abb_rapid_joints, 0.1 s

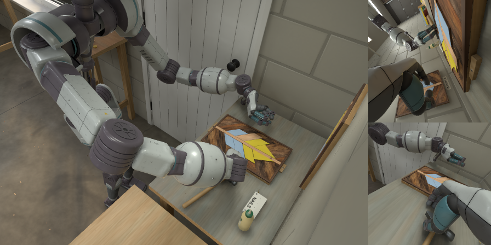R joints 96 28 -121 74 -34 45 113, 679 -46 883, -23 4 -97, 10 99 2, 44, tips 19 26 153, 33 89 154, 9 92 155. L joints 27 23 -4 87 100 -46 -150, 811 234 991, 98 -18 -12, 16 98 -15, 6, tips 24 -39 133, 26 -77 135, 9 -54 92. Torso joints 557. Base. Camera 787 -750 1897, -27 63 -73, 90 43 3
T_ROB_R: MoveAbsJ [96.1,28.4,-121.2,74.2,-33.8,44.5,112.6], vmax, fine, tool0;
T_ROB_R: g_MoveTo 44.4;
T_ROB_R: Set_thumb [19.2,25.7,153.1];
T_ROB_R: Set_index [33.3,89.3,154.5];
T_ROB_R: Set_middle [9.1,91.9,154.8];
T_ROB_L: MoveAbsJ [26.7,22.6,-3.9,87.0,99.7,-46.1,-150.3], vmax, fine, tool0;
T_ROB_L: g_MoveTo 5.9;
T_ROB_L: Set_thumb [24.1,-39.4,133.1];
T_ROB_L: Set_index [26.5,-77.1,135.1];
T_ROB_L: Set_middle [8.9,-54.3,92.4];
Set_torso [557.0];
Set_base [0.0,0.0,0.0];

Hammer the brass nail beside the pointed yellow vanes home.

T_ROB_R: MoveAbsJ [97.7,28.9,-121.5,75.7,-34.0,44.7,113.8], vmax, fine, tool0;
T_ROB_R: g_MoveTo 42.8;
T_ROB_R: Set_thumb [21.3,26.2,153.4];
T_ROB_R: Set_index [33.8,89.5,154.0];
T_ROB_R: Set_middle [9.1,89.9,154.9];
T_ROB_L: MoveAbsJ [26.7,22.6,-3.8,87.1,99.7,-46.0,-150.2], vmax, fine, tool0;
T_ROB_L: Set_thumb [24.6,-39.0,133.1];
T_ROB_L: Set_index [26.5,-76.9,135.0];
T_ROB_L: Set_middle [8.9,-54.3,92.6];
Set_base [0.2,0.0,0.0];
